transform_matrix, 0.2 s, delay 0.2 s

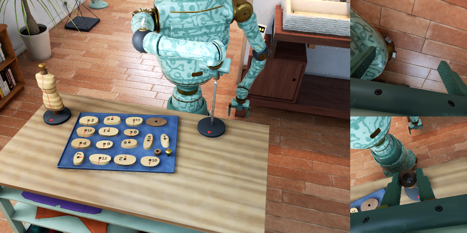R 462 -32 1146, -54 35 -77, 54 84 0, 26. L 12 358 462, 0 0 -100, 47 88 0, 110. Base. Camera 1489 -498 1862, -73 21 -65, 27 96 0
right matrix: -0.644 0.544 -0.538 0.462 0.415 0.839 0.351 -0.032 0.642 0.003 -0.766 1.146; gripper: 0.026
left matrix: -0.881 0.473 -0.003 0.012 0.473 0.881 -0.001 0.358 0.002 -0.003 -1.000 0.462; gripper: 0.110
base: 0.000 0.000 0.000

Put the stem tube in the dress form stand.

right matrix: -0.644 0.544 -0.538 0.462 0.416 0.839 0.351 -0.032 0.643 0.002 -0.766 1.118; gripper: 0.021
